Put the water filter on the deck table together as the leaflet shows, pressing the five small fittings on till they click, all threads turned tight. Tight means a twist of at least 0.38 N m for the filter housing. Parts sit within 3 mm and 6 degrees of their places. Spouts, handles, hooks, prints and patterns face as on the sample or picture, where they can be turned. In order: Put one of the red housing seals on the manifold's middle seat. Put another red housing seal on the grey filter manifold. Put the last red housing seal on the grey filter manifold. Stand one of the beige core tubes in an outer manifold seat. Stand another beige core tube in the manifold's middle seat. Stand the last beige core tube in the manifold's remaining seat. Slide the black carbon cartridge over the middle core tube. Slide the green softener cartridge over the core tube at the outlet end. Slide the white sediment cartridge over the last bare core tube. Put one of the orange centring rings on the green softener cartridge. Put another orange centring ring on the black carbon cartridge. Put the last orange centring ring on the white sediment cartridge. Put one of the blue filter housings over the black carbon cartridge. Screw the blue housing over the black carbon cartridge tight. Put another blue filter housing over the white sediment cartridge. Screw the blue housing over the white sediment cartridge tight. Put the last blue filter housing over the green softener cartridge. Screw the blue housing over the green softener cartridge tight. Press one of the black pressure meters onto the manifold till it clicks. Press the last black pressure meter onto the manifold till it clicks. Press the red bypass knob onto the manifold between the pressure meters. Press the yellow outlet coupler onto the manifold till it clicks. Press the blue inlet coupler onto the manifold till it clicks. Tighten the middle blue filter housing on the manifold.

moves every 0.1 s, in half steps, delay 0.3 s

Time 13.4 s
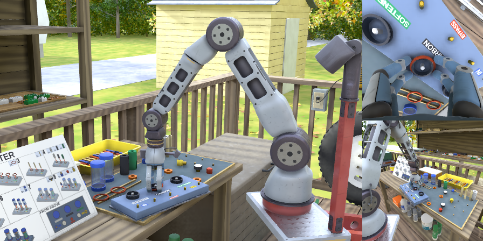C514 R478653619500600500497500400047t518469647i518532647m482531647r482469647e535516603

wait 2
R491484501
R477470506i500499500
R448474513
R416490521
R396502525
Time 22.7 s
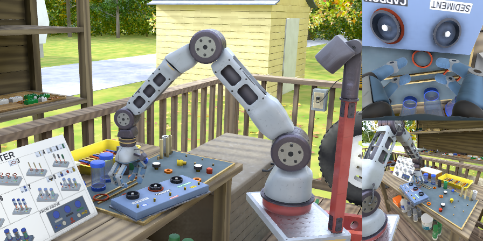C514 R454653620500600500437500423052t518464637i518532632m482533632r482467632e522526604

R500504500500504500500t500499502
Rt500501499i500501500m500501500r500499500
R500502500i500501500m500501500r500499500
hold
Rt500501498
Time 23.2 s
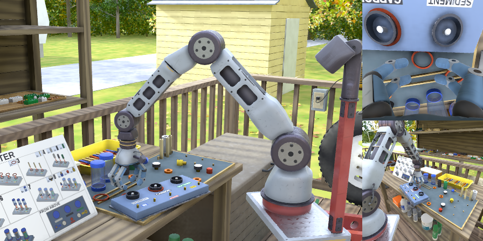C514 R454655620500600500433500426051t518465635i518532631m482532631r482468631e521527604

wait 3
R502512501500506500500
R502526501500510500500
R502534501500508500500
R502532501
R500526500
R500520500
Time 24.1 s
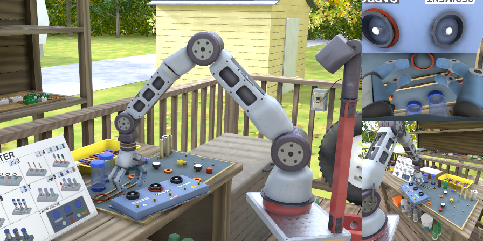C514 R454657620500600500431500428049t518468631i518533631m482533631r482467631e519528605

R500510500
R500504500
hold
hold
hold
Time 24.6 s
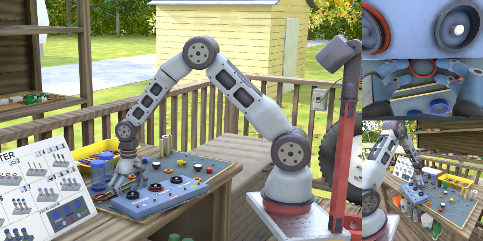C514 R454664620500600500429500429049t518468631i518533631m482533631r482467631e516531605

R500504500
R500508500
R500510500
R500508500
R500500500
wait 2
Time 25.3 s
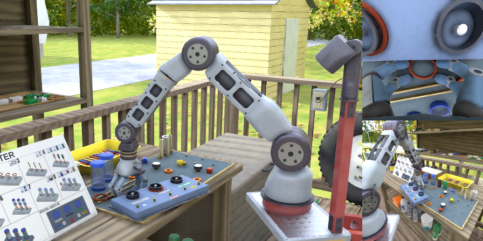C514 R454665620500600500429500429049t518468631i518533631m482533631r482467631e516532606

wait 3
Rt500501500i500498500m500498500r500502500
Rt500504500i500495500m500495500r500505500
R500502500r500505500
Rm500496500r500505500
R500502500t500504500i500494500m500495500r500505500
Rt500506500m500495500r500505500
R500504500t500505500i500494500m500495500r500505500
Ri500495500m500495500r500505500
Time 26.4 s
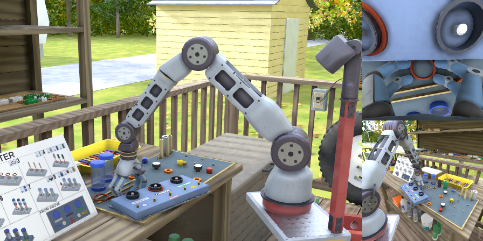C514 R454665620500600500429500429042t518471631i518530631m482528631r482472631e516532606

R500502500t500502500i500495500m500495500r500505500
Ri500495500m500495500r500505500
Rt500503500i500495500m500495500r500505500
Rt500504500i500495500m500495500r500505500
Rt500504500i500495500m500495500r500505500
